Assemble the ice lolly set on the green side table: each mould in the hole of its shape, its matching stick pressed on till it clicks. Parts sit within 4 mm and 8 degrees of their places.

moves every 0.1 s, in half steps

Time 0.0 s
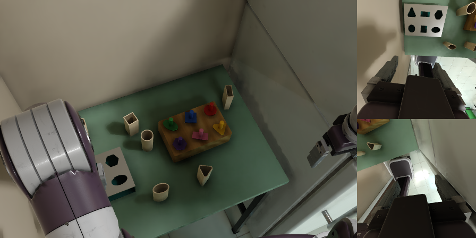C561 R601708344500600500596500529094e592590308 L458722324500600500596500528094e471602297

R500498497 L500498497500500500462
R488502492500510500500 L500518497500494500500
R467506483500524500500 L498550499500488500500
R454510477500536500500 L496580502500480500500
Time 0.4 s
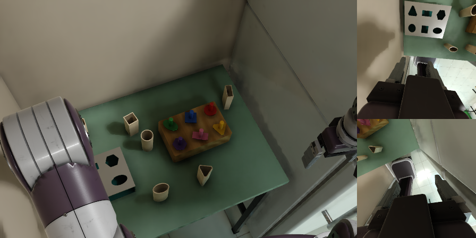C561 R596709341500600500598500518094e591590308 L458729324500600500594500534056e470606300

R448510474500538500500 L492598503502476501500
R448510474502538501500 L493600502502476501500
R451510474502540501500 L497588500503478500500
R454510471499540502500 L498558499503484500500
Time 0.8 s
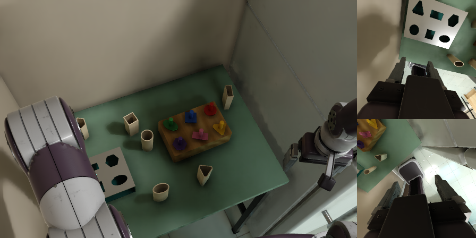C561 R587711337501600500600499492094e586590307 L456748325500600500588500547056e464622310

R454510468499538502500 L500524497502492501500
R453510465500538503500
R455510467502540501500 L501498498
R455510467502540501500
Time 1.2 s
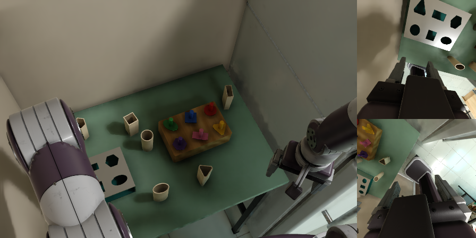C561 R576714330501600500592499461094e581590306 L456751325500600500586500551056e463625311

R454510468500538503500
R453510465500538503500
R455510464499540502500
R461510459499540502500
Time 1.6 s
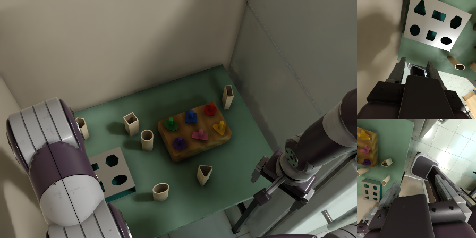C561 R566716323501600500577499436094e575591305 L456751325500600500586500550056e463625311

R468508454500538503500
R479506463500528503500
R490502481
hold
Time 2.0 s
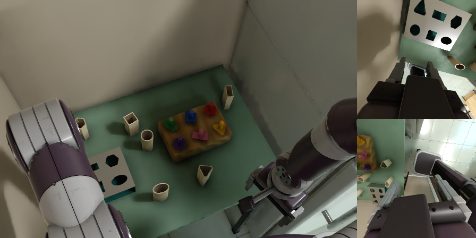C561 R563717318500600500566500425094e571592303 L456751325500600500586500550056e463625311

hold
hold
hold
hold
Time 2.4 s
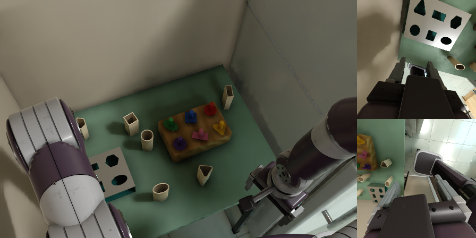C561 R563717318500600500566500425094e572592303 L456751325500600500586500550056e463625311

R502498494 L501496496
hold
hold
hold
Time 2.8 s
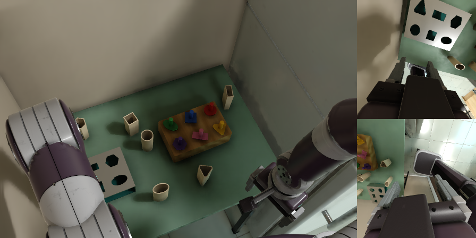C561 R563717317500600500566500425094e572592302 L456751325500600500586500550056e463625311

B503498495
B511494482
B522487465
B531481449
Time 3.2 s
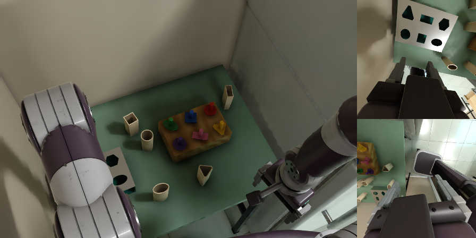C561 R568717321500600501561500421094e576592306 L463750336500600501590499544056e468625320

B537476439
B540474433
B540475434
B537478440
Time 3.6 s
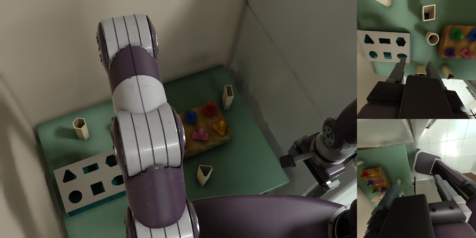C561 R589717336500600500545500410094e591592317 L488751371500600500596500526056e488625351

B530482451
B520487466
B509494484
hold
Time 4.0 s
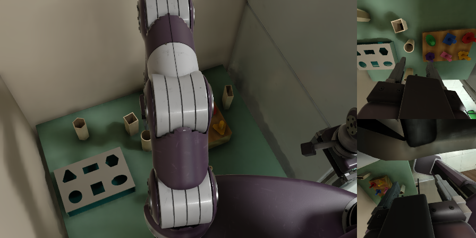C561 R598717340500600500537500407094e601591322 L500751383499600500598501518056e501625367

hold
hold
hold
hold
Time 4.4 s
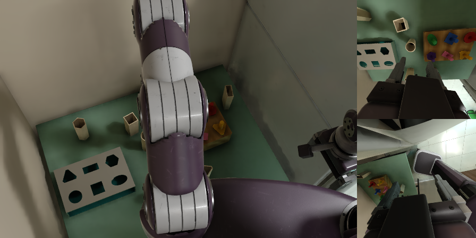C561 R597717339500600500537500407094e600592322 L499751382500600500598500519056e501625367

hold
hold
hold
hold
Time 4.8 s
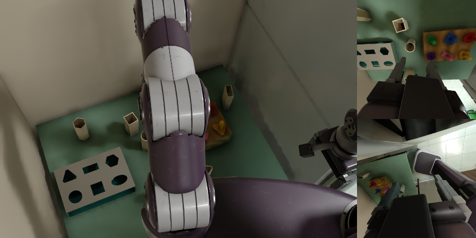C561 R597717339500600500537500407094e601592322 L499751382500600500598500519056e501625367

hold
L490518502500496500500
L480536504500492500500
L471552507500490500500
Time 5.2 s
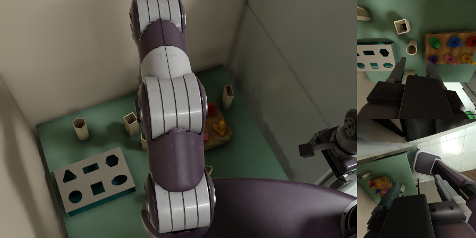C561 R597717339500600500537500407094e601592322 L497755383500600500598500521056e499629368

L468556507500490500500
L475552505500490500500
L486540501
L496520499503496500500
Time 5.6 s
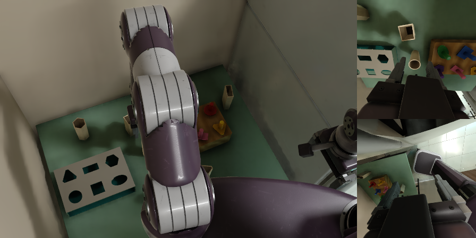C561 R597717339500600500537500407094e601592322 L492766384500600499596500528056e495639371

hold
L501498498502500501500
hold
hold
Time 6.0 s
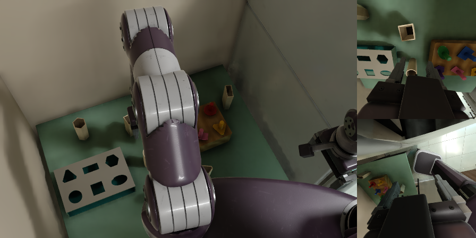C561 R597717339500600500537500407094e601592322 L492767384500600500596500528056e494640371

L504494480
L507488458
L510486442
L511490441
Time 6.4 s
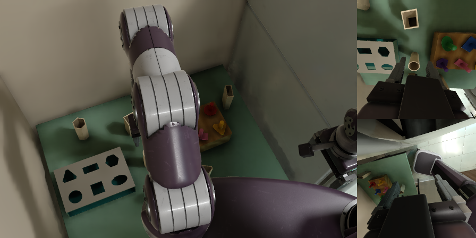C561 R597717339500600500537500407094e600592322 L493765375500600500596500528056e494638370

L509502452
L505512470
L502512486
hold
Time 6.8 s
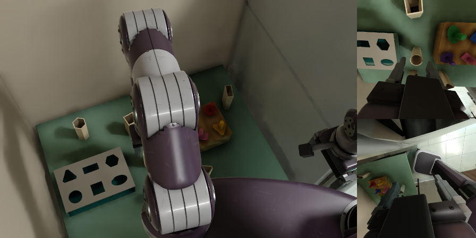C561 R597717339500600500537500407094e601592322 L494767370500600500596500528056e494639369

hold
hold
L501522498
L501544498
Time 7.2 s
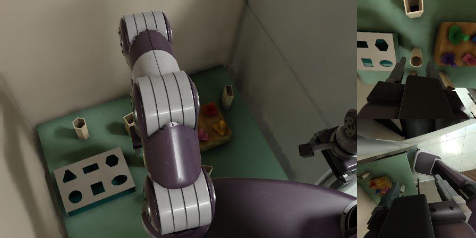C561 R597717339500600500537500407094e601592322 L494768370500600500596500528056e494641370

L501548498
L500538500
L501522498
hold
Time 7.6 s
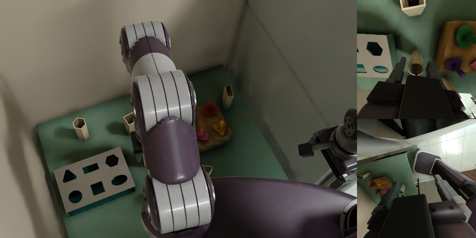C561 R597717339500600500537500407094e600592322 L494777370500600500596500528056e494650371

hold
L501498498500500500471
hold
L500498500
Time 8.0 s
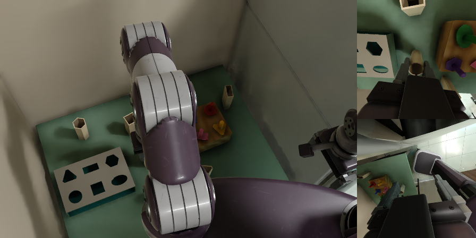C561 R597717339500600500537500407094e601592322 L494777370500600500596500528037e494650371

hold
L500492497
L498466496500498500500
L491436492500496500500
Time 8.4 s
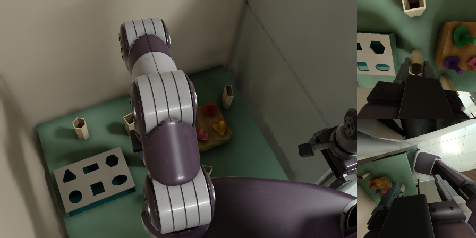C561 R597717339500600500537500407094e601592322 L494772370500600500596500529036e494647371

L471418478500494500500
L449418461500492500500
L426440448500492500500
L412464440499492502500
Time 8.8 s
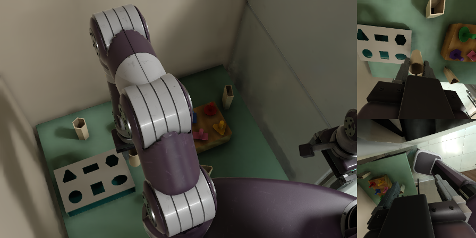C561 R597717339500600500537500407094e600592322 L482758362500600501594499534036e484631362

L404480437499492502500
L404486434499492502500
L404490434497492500500
L406490435499492502500
